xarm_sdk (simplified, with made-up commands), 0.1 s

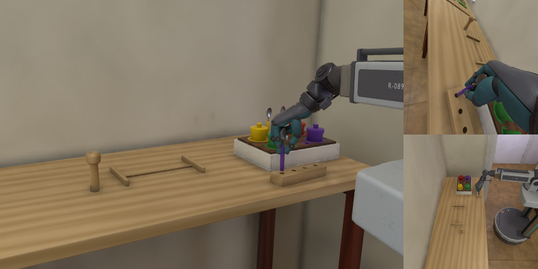R 607 79 101, 1 0 -100, 50 87 0, 1, tips 15 40 121, 23 60 122, 6 53 121, -8 28 66, -16 31 57. Base. Camera -462 670 464, 92 -30 -26, -31 -95 2
arm.set_servo_cartesian([606.6, 79.0, 101.3, 179.8, 0.3, 150.3])
arm.set_gripper_position(8)
arm.move_thumb(15.0, 40.4, 121.4)
arm.move_index(23.4, 59.9, 122.4)
arm.move_middle(5.8, 52.6, 121.5)
arm.move_ring(-7.9, 28.2, 66.3)
arm.move_little(-16.5, 30.7, 57.0)
base.move(0.0, 0.0, 0.0)

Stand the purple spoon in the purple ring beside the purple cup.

arm.set_servo_cartesian([607.0, 79.4, 117.8, 179.8, 0.3, 150.3])
arm.set_gripper_position(2)
arm.move_thumb(15.9, 47.4, 118.4)
arm.move_index(22.4, 53.3, 120.3)
arm.move_middle(5.8, 53.6, 121.3)
arm.move_ring(-7.9, 28.2, 63.3)
arm.move_little(-16.1, 30.7, 57.2)
